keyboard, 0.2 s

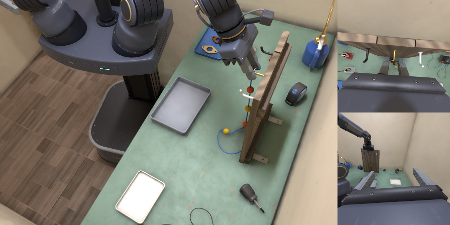R -494 523 635, 80 7 -59, -57 -22 -79, 110. L 154 648 520, 43 87 -22, -46 0 -89, 23. Camera 955, -8 84 53, 100 9 0

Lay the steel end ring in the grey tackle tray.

L> a5 r6 w2 i1 j2 x6
